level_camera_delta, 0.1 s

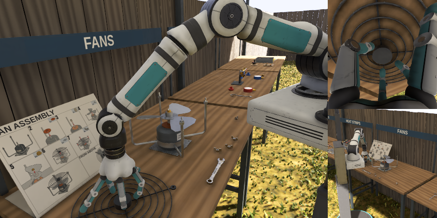R -160 490 558, 0 100 0, 79 0 -61, 70, tips 0 -43 146, 111 -36 131, 25 35 146, -25 35 146, -112 -37 130. Base. Camera 526, -2 35 94, 100 6 0

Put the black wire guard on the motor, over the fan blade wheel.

R500509500500500500499t500501500i502499498m500500500r500500500l499499499
